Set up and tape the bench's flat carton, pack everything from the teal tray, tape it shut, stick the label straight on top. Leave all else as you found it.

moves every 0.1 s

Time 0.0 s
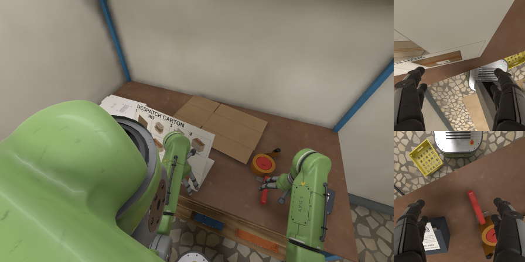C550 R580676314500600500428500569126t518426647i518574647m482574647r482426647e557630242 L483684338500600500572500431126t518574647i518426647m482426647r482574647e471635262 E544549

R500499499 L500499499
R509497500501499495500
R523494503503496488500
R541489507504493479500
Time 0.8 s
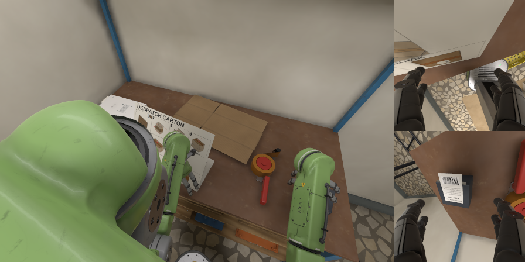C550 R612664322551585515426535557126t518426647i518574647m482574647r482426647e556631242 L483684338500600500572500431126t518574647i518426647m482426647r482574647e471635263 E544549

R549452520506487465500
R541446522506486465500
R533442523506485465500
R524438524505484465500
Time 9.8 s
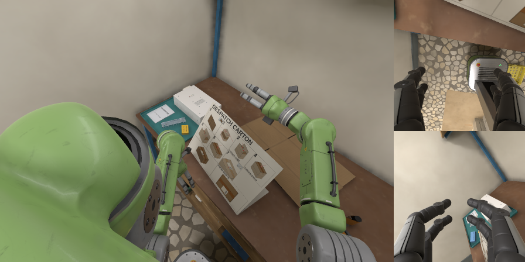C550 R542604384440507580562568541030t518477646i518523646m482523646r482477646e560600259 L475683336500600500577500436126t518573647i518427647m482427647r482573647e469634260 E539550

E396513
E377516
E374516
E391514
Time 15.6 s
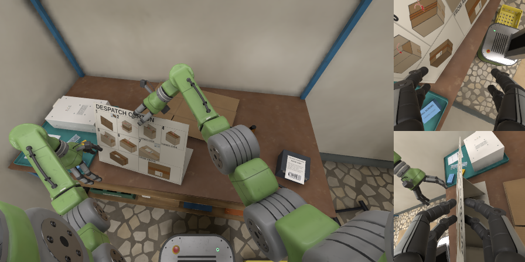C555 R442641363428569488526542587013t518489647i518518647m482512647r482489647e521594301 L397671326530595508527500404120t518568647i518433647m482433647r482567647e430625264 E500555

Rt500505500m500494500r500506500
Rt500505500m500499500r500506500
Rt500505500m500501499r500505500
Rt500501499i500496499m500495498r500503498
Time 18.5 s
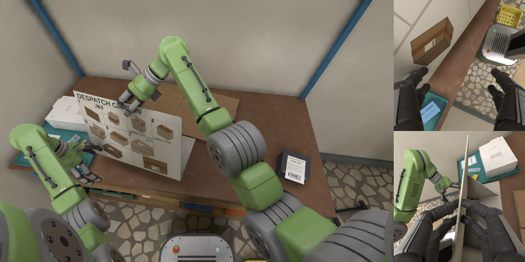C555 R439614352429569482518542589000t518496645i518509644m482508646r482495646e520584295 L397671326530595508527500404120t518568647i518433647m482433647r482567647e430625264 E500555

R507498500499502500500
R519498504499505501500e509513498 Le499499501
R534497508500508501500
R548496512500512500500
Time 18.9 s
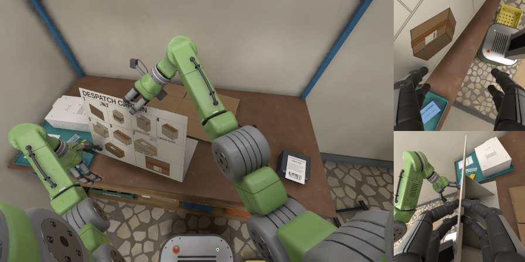C555 R444614353428568485522543588000t518496645i518510644m482508646r482495646e525588294 L397671326530595508527500404120t518568647i518433647m482433647r482567647e431624264 E500555

R556495514500514500500
R559497515499515500500
R558496516499515500500
R557496516500515500500
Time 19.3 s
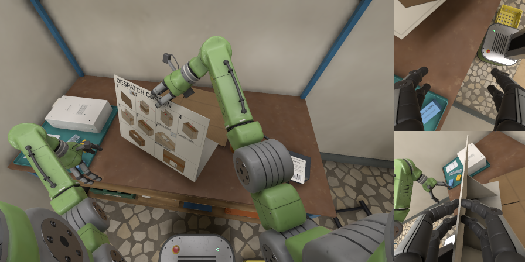C555 R468612361427568502541543580000t518496645i518510644m482508646r482495646e536590288 L397670326530595508527500404120t518568647i518433647m482433647r482567647e430624265 E500555

R557496516500514499500
R558497516499514499500
R559496516499514500500i500486494r500526484
R559497516500514500500
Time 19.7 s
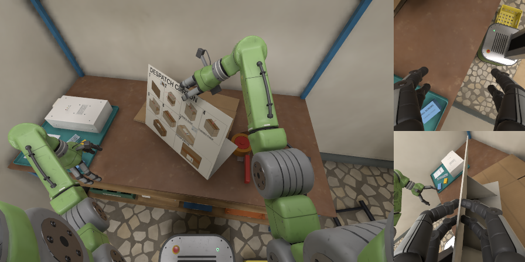C555 R491611368429568516557543570000t518496645i518510644m482508646r482495646e545591284 L397671326530595508527500404120t518568647i518433647m482433647r482567647e430624265 E500555

R558497516500514500500
R557498516500514500500
R557499516500514500500
R557499516500514499500
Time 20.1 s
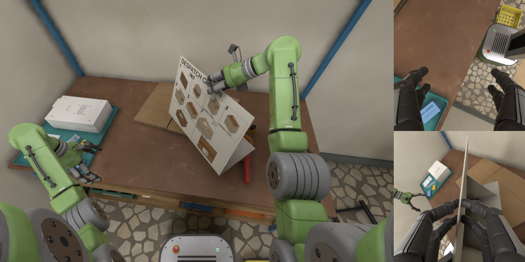C555 R512611375432568528568543560000t518496645i518510644m482508646r482495646e552591283 L397670326530595508527500404120t518568647i518433647m482433647r482567647e430624265 E500555

R557499516500514499500
R557499516500514500500
R557499516500513500500
R557499515500513500500
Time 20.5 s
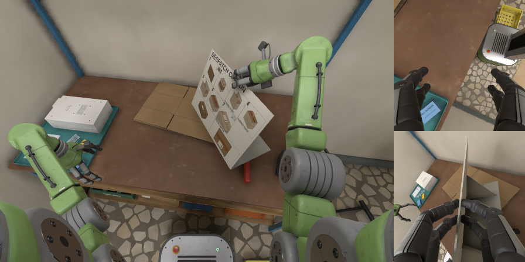C555 R538611383440568542579543544000t518496644i518510644m482508646r482495646e559590285 L397670326530595508527500404120t518568647i518433647m482433647r482567647e430624265 E500555

R556498515500513500500
R556499516500513500500
R556499516501513499500
R556498516501513499500
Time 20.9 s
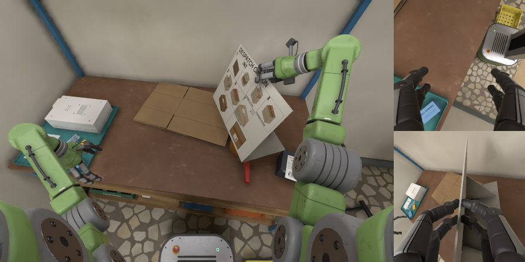C555 R561611390448568551585543529000t518496644i518510644m482508646r482495646e567588288 L396670326530595508527500404120t518568647i518433647m482433647r482567647e429624264 E500555

R556498516500512499500
R556498516500512500500
R556498517501512500500
R556499516501511499500
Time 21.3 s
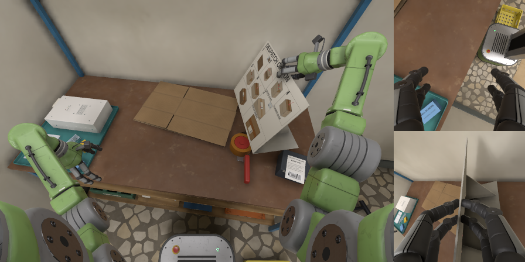C555 R584611398457568559589543515000t518496644i518510644m482508646r482495646e576585294 L396670326530595508527500404120t518568647i518433647m482433647r482567647e429624264 E500555

R556498516500511499500
R556498516500510499500
R551501515501509500500
R541509512501507499500
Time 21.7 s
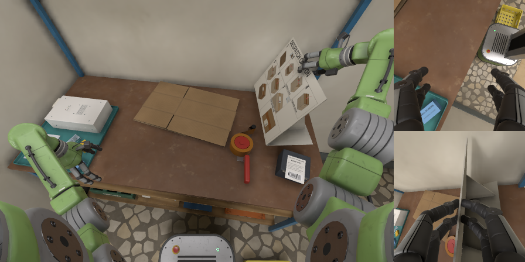C555 R607611405465569564590543503000t518496645i518510644m482508646r482495646e587578300 L396670326530595508527500404120t518568647i518433647m482433647r482567647e429624264 E500555

R526520507501505499500i500486494m500473484r500526483
R512529503
R502534500
R499534499
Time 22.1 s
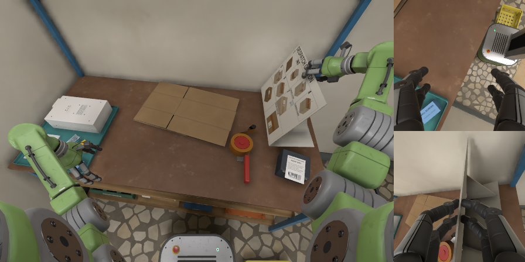C555 R615623407468569565590543499000t518496644i518510644m482508646r482495646e590581302 L396670325530595508527500404120t518568647i518433647m482433647r482567647e429624264 E500555

R499531499
R499523499500501500500
R503516497500502500500
R510511494500504500500
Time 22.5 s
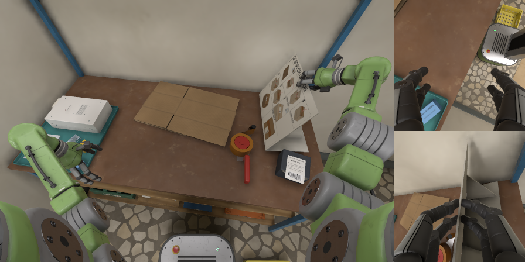C555 R615633407469569566591542499000t518496644i518510644m482508646r482495646e591586302 L396670325530595508527500404120t518568647i518433647m482433647r482567647e429624264 E500555

R516509491501507500500
R516508491501507500500
R515508492500506500500
R514509493500506500500
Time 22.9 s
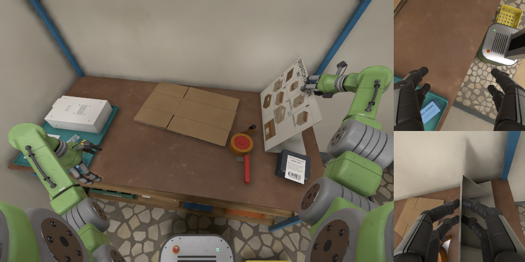C555 R622638405475568569590542491000t518496644i518510644m482508646r482495646e592589300 L396670326530595508527500404120t518568647i518433647m482433647r482567647e429624264 E500555

R511508494500505500500t500507497i500492498m500484493r500515492
R505504496t500501500i500499500m500498500r500501500
R501500498t500499500i500500499m500501500r500499500
Rt500498500i500501499m500501499r500499500
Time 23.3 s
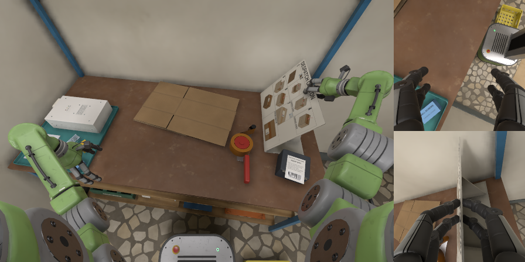C555 R626640404478568570590542487000t518495645i518512645m482509647r482493646e592591299 L396670326530595508527500404120t518568647i518433647m482433647r482567647e429624264 E500555

Rt500498499i500501499m500501499r500498499
Rt500497500i500502500m500502500r500498500e498520499
Rt500490501i500509501m500509500r500490500e498520499
Rt500488502i500513501m500511500r500489501e498520499
